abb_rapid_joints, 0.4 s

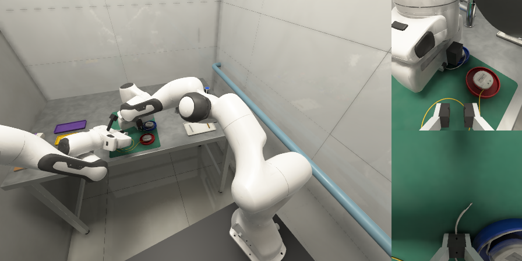R joints 1 65 33 61 -35 61 -153, 784 -90 14, 1 0 -100, 14 -99 0, 0. L joints -6 51 27 109 -51 -32 -176, 674 0 98, 50 -74 -45, -83 -56 0, 16. Camera -89 -37 719, 66 -33 -67, -45 -89 0
T_ROB_R: MoveAbsJ [1.2,65.4,33.1,61.4,-34.8,61.4,-153.4], vmax, fine, tool0;
T_ROB_R: g_MoveTo 0.0;
T_ROB_L: MoveAbsJ [-5.6,51.3,27.4,108.6,-51.1,-31.9,-176.0], vmax, fine, tool0;
T_ROB_L: g_MoveTo 16.1;

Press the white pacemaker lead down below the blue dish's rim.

T_ROB_R: MoveAbsJ [-0.1,62.5,32.8,66.3,-35.8,56.9,-150.4], vmax, fine, tool0;
